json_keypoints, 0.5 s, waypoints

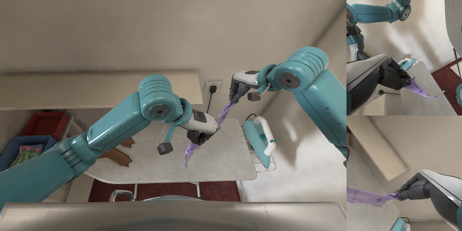R 437 -212 1302, 0 0 -100, 95 30 0, 0, tips 16 45 125, 23 52 126, 5 48 126. L 290 -75 1283, 0 0 -100, -19 98 0, 0, tips 15 -40 124, 21 -48 125, 5 -46 125. Base. Head 0 54. Camera 84 0 1699, 58 0 -81, 0 -100 0
{"right": {"points": [437.1, -211.9, 1422.4, 427.8, -215.0, 1302.4, 446.9, -209.0, 1302.4], "thumb": [15.9, 45.0, 125.1], "index": [22.7, 52.4, 126.3], "middle": [4.6, 47.8, 126.0]}, "left": {"points": [289.6, -75.1, 1402.5, 288.2, -65.5, 1282.5, 292.1, -85.2, 1282.6], "thumb": [15.3, -39.8, 124.5], "index": [21.3, -47.8, 124.8], "middle": [5.3, -45.7, 125.0]}, "base": [0.0, 0.0, 0.000], "head": [-0.001, 0.950]}

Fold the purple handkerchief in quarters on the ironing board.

{"right": {"points": [437.3, -212.1, 1422.6, 427.8, -215.3, 1302.5, 447.4, -209.1, 1302.6], "thumb": [19.4, 79.6, 108.1], "index": [18.0, 27.4, 114.0], "middle": [5.0, 36.5, 118.5]}, "left": {"points": [289.4, -74.9, 1402.5, 288.0, -65.5, 1282.5, 291.8, -85.1, 1282.6], "thumb": [19.1, -70.9, 109.0], "index": [17.7, -26.5, 113.4], "middle": [5.7, -36.1, 118.9]}}
